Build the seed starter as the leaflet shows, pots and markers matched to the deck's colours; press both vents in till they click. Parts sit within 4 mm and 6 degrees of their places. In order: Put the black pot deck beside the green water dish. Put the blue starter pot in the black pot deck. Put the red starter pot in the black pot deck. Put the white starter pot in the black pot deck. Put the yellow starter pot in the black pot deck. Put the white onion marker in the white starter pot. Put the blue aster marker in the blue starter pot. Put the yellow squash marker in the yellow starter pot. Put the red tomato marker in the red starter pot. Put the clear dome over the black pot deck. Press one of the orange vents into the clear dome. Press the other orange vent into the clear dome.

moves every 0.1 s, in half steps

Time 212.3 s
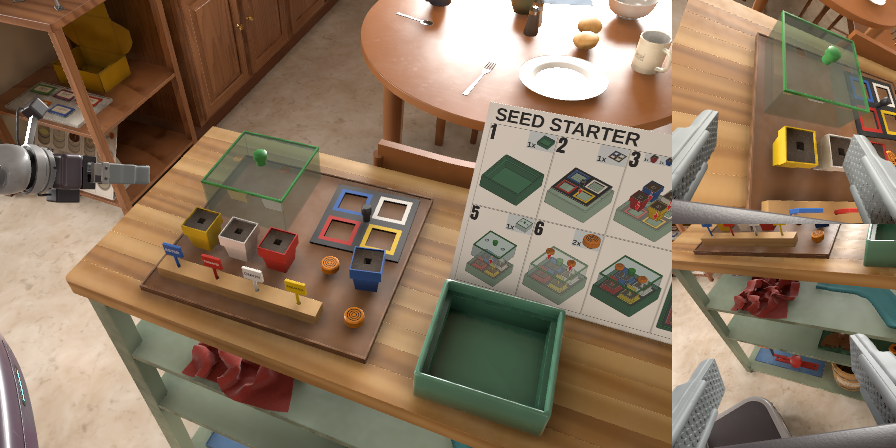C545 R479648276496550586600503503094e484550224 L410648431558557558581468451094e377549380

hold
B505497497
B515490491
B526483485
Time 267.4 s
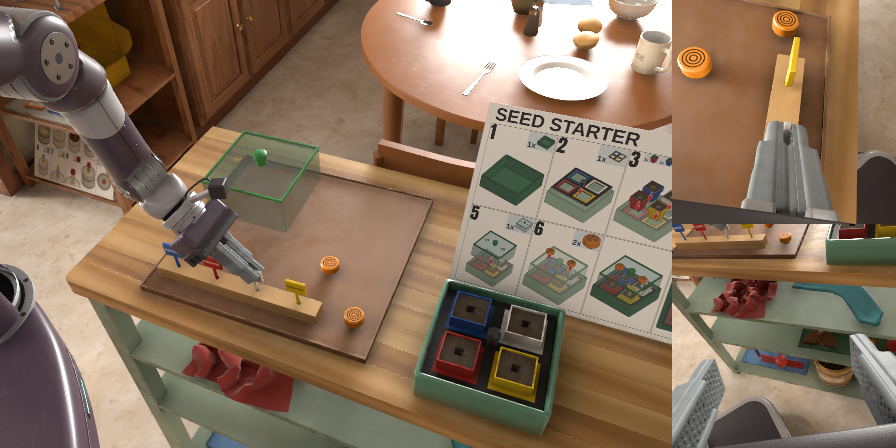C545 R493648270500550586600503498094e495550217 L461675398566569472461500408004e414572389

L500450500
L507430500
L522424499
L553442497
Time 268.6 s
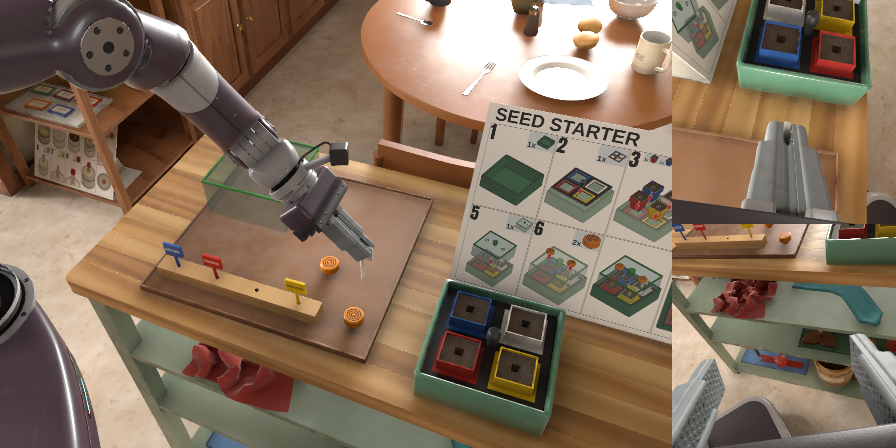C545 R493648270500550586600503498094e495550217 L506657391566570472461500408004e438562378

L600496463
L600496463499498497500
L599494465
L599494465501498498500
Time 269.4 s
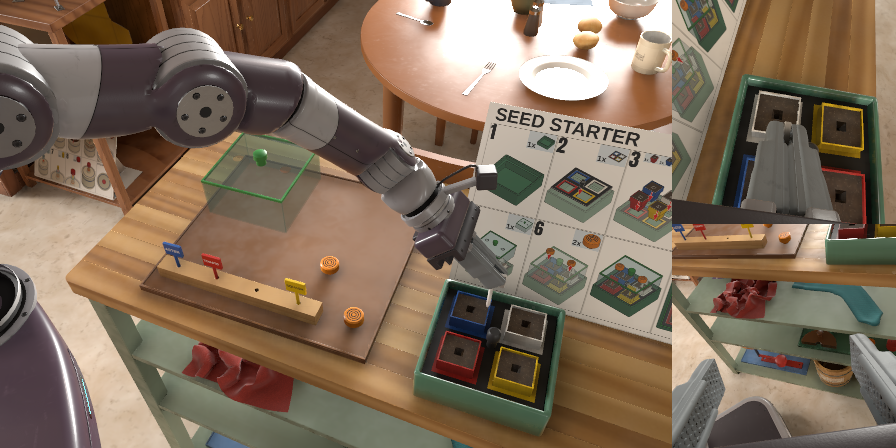C545 R493648270501550586600503498094e495550217 L550656375566570473462500408004e463573369

L548496483
L522496490
L506496499
hold
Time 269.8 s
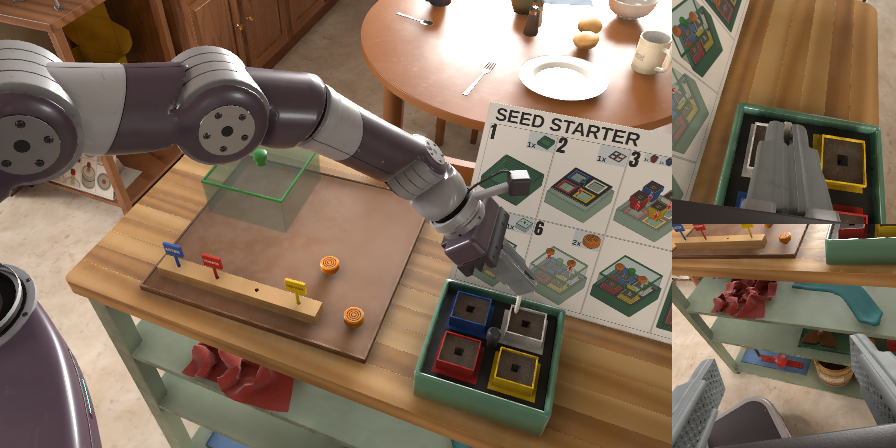C545 R493648270500550586600503498094e495550217 L557656373567570473462500407004e466576367

L497498501
L501500498
L516508493500498500500
L527518491
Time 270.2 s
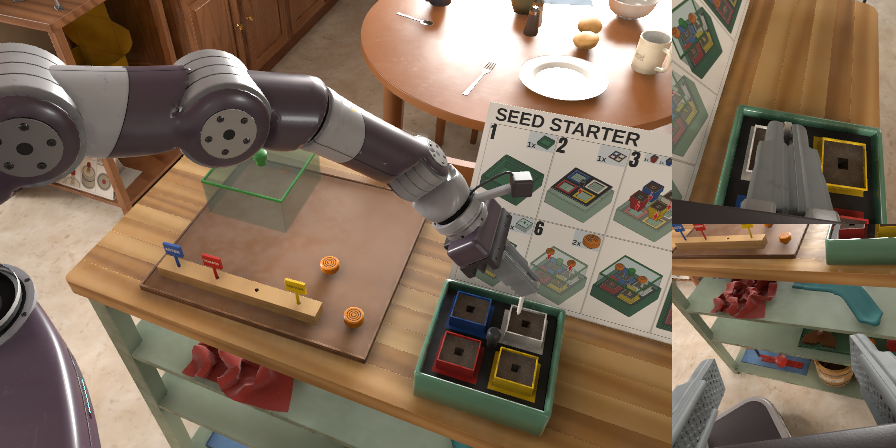C545 R493648270500550586600503498094e495550217 L559657372567570473463500407004e467577367

L519526493
L507530497
L500530500
L496530502
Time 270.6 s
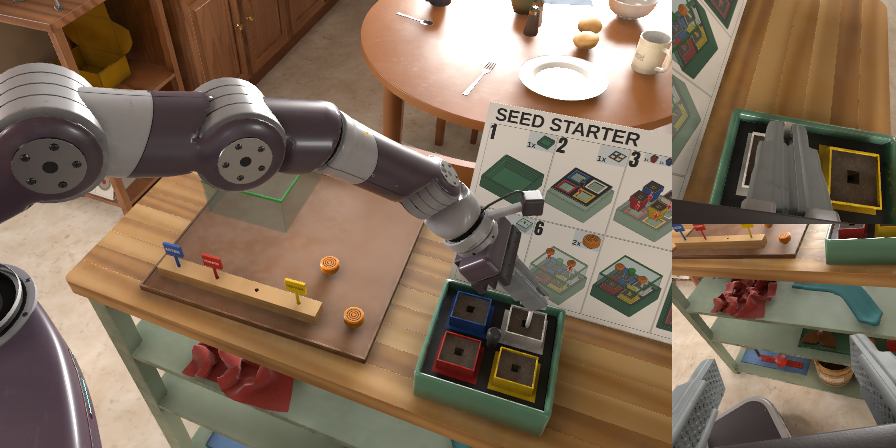C545 R493648270500550586600503498094e495550217 L562664371567570474463500407004e469584366

L496528502
L497526501
L497514501
hold
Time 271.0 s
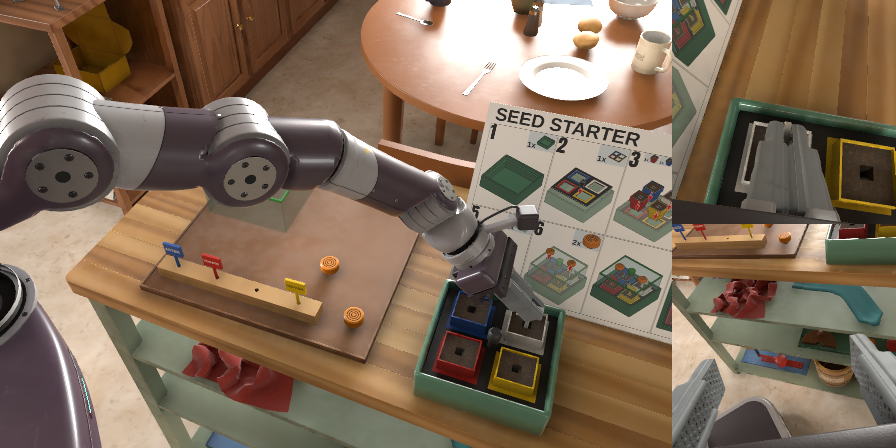C545 R493648270500550586600503498094e495550217 L562669371567570474463500407004e470589367

L496498500
hold
L497498501500500500520
hold
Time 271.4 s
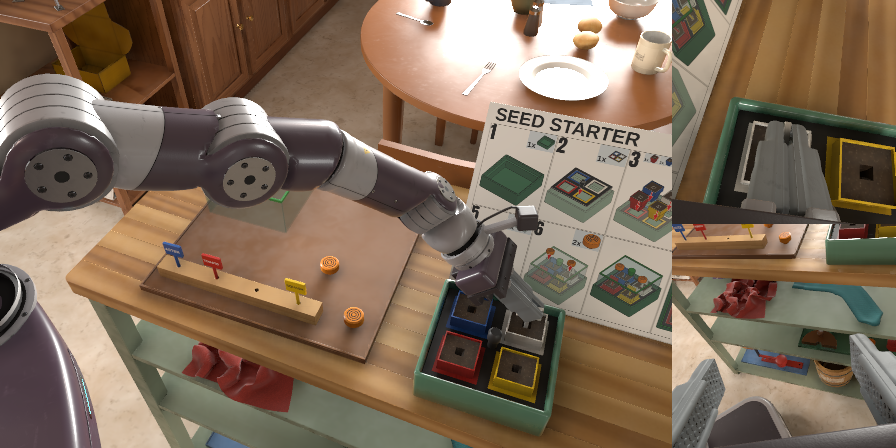C545 R493648270500550586600503498094e495550217 L562669371567570474463500407008e470589367

hold
hold
hold
hold
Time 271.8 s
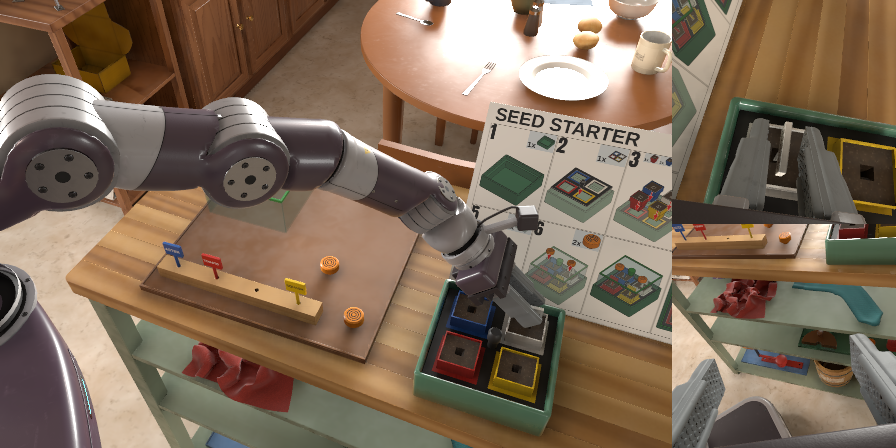C545 R493648270500550586600503498094e495550217 L562669371567570474463500407024e470589367

L496494500
L489474503
L479454508
L455450517
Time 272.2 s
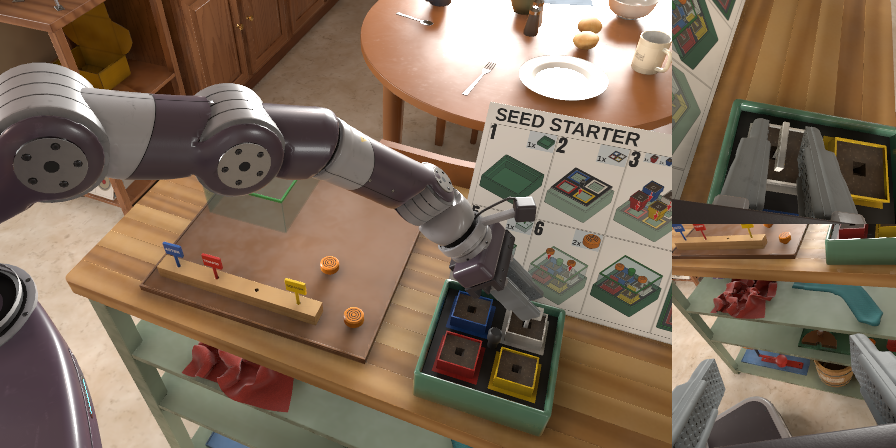C545 R493648270500550586600503498094e495550217 L560664372567569474463501407024e468584367

L428458522
L409476526
L397492531e442464518
L394502531e442474518
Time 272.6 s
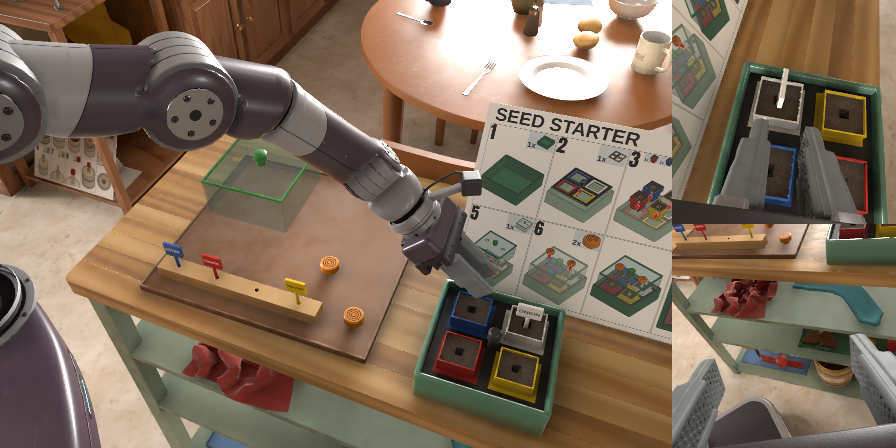C545 R493648270500550586600503498094e495550217 L542659378567569474464501407024e457572370

L396504532499502502503e444478519
L393506533
L394506531
L394504531
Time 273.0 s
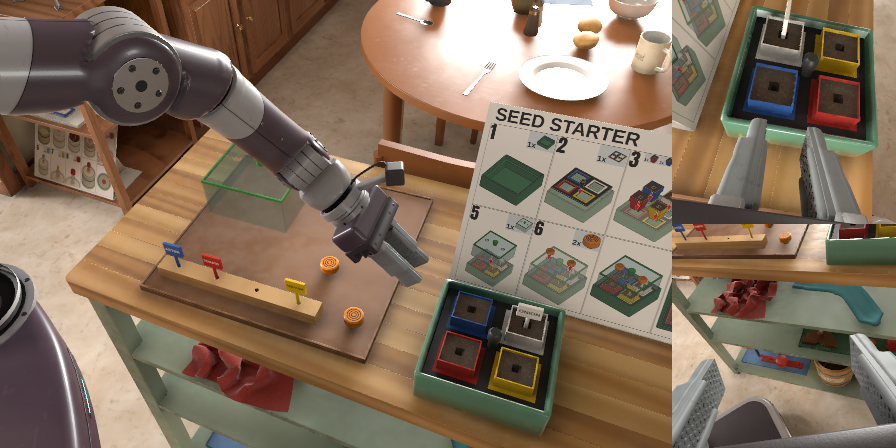C545 R493648270500550586600503498094e495550217 L519660385567569474463501407027e444567373

L392504530
L394506531
L394506531
L394504531
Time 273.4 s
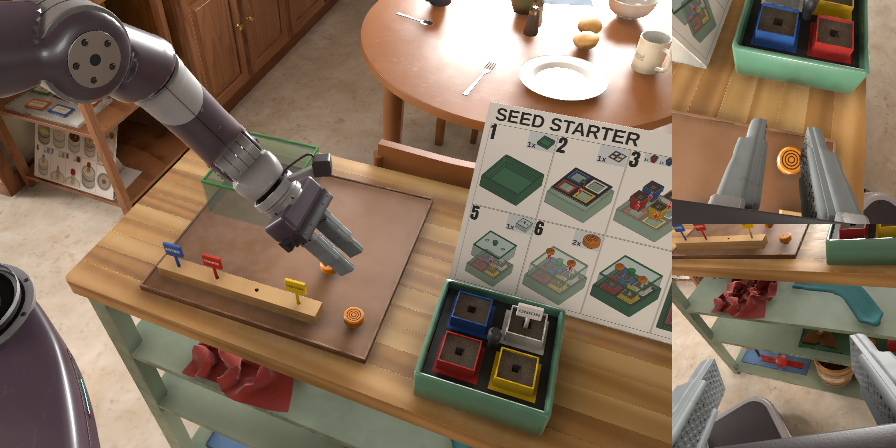C545 R493648270500550586600503498094e495550217 L496661392567569474463501407027e432564378

L394504531
L394506531
L392506530
L392504530
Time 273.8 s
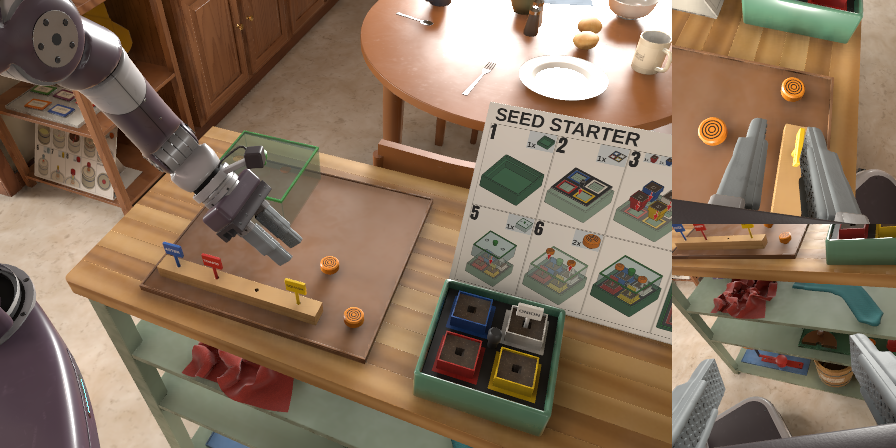C545 R493648270500550586600503498094e495550217 L473662399567569474463500407027e419562383

L394504531
L394504531
L394506531499502502500
L394506531
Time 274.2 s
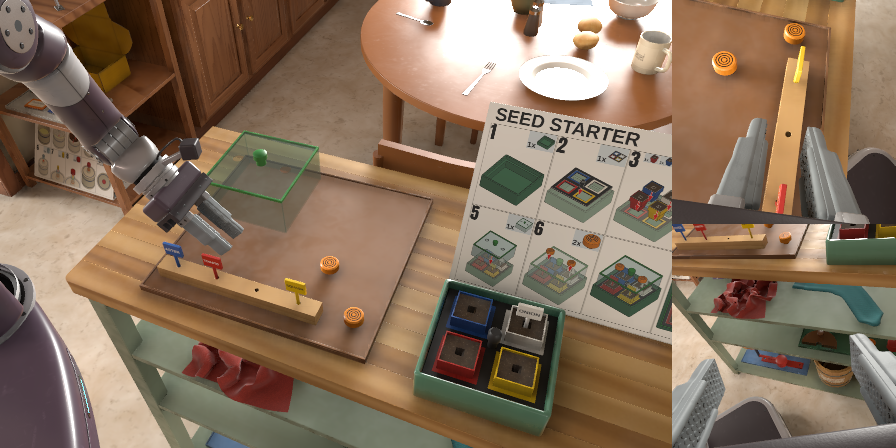C545 R493648270500550586600503498094e495550217 L450662405567569473462500407027e406563388

L397504531
L398504529
L403504528
L424504521
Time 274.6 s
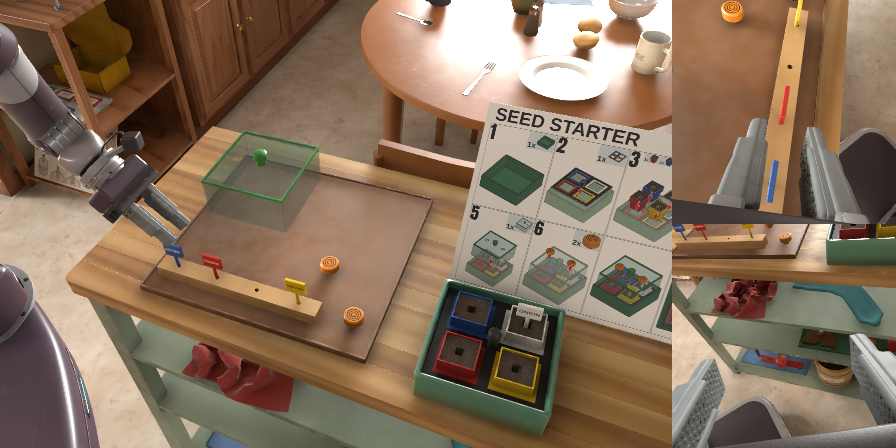C545 R493648270500550586600503498094e495550217 L428663412567569473462500407027e393565392

L445504513
L470502507
hold
hold
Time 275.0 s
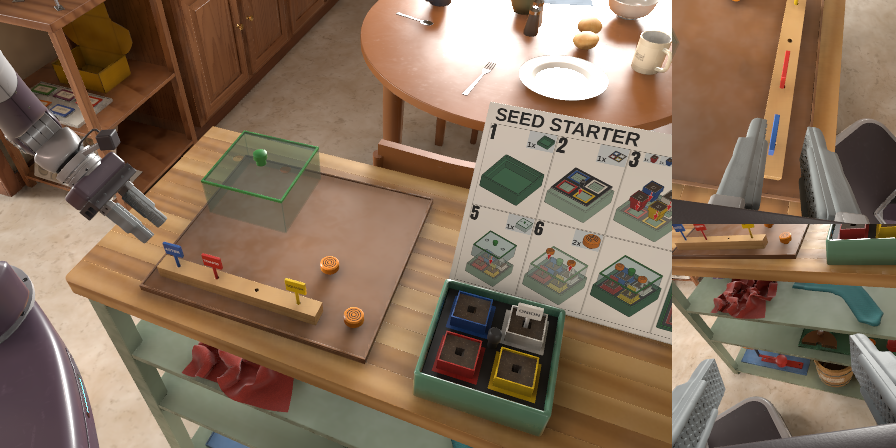C545 R493648270500550586600503498094e495550217 L421664414567569473462500407027e389567393

hold
hold
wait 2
L501498498
hold
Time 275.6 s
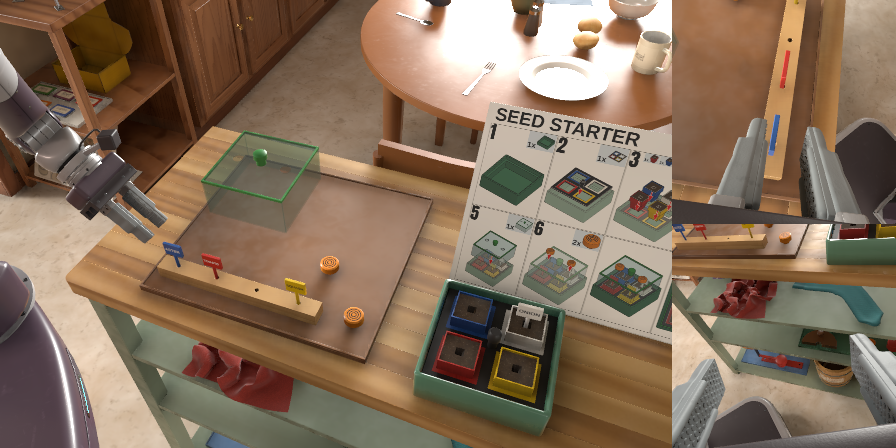C545 R493648270500550586600503498094e495550217 L421664414567569473462500407027e389567393

hold
hold
L511518497
L524536496501502498500
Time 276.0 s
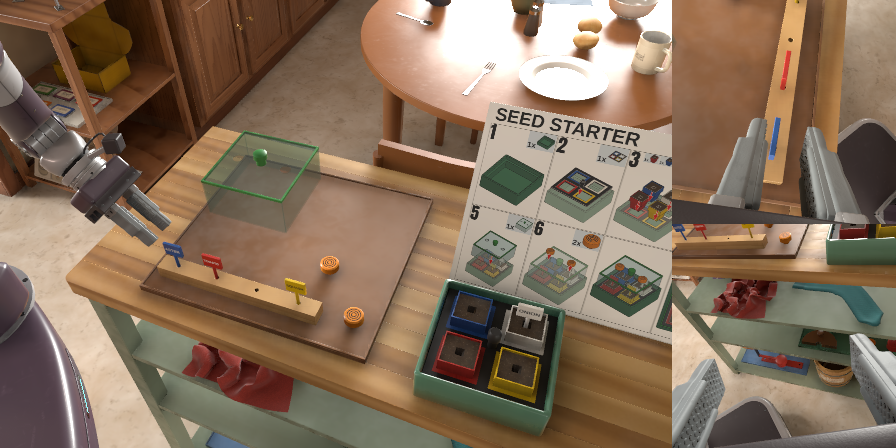C545 R493648270500550586600503498094e495550217 L423667414567569472462500408027e390568393

L522538495
L515534495
L509528496
L508524495
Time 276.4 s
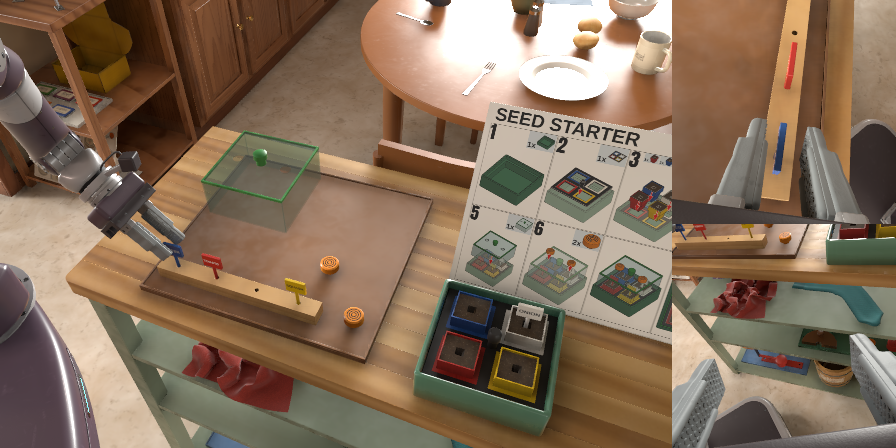C545 R493648270500550586600503498094e495550217 L426674413567569472461500408027e392574395

L504514498
hold
hold
L499500497500500500473
hold
